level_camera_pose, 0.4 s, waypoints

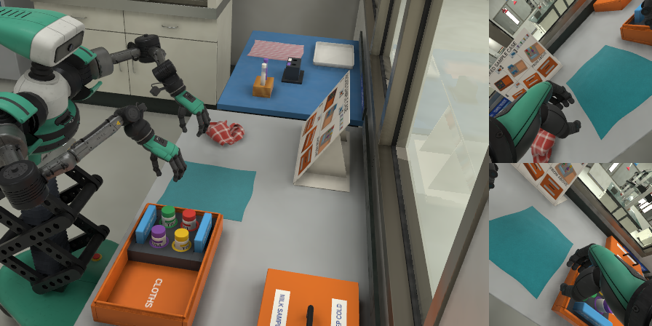R -191 874 1252, 0 100 0, 100 0 -5, 38, tips 15 20 124, 21 73 125, 4 73 125, -12 74 122, -27 76 109. L -141 874 1508, 0 100 0, -94 0 35, 38, tips 15 -20 124, 21 -73 126, 4 -73 125, -13 -74 122, -28 -76 109. Base. Camera 1014, 2 55 83, 100 -4 0
R452718563500600500600500495038t500500500i500500500m500500500r500500500l500500500 L465718627500600500406500535038t500500500i500500500m500500500r500500500l500500500 B500500500

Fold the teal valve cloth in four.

R474736565501600500600499497038t500500501m499500500 L485736620501600500407501536038l500499500
